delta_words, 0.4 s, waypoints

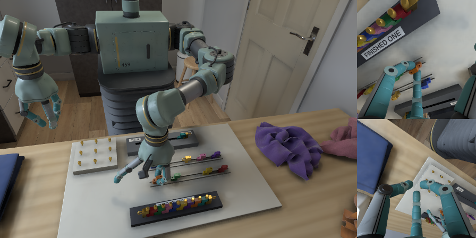R -345 420 496, 0 100 0, 97 0 25, 18, tips 0 -17 146, 14 9 146, -14 9 146. L -32 541 410, 1 100 -2, -97 0 -25, 74, tips 0 111 126, 12 -5 147, -10 -4 147. Base. Camera 584, 4 62 79, 100 -6 0

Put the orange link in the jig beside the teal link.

R right 0 tipaway 0 open 1t500500500i500500500m500500500 L right 41 up 27 away 135 tipnear 17 cw 1 tipright 5 close 15t500501499i494500498m507502497 B500500500
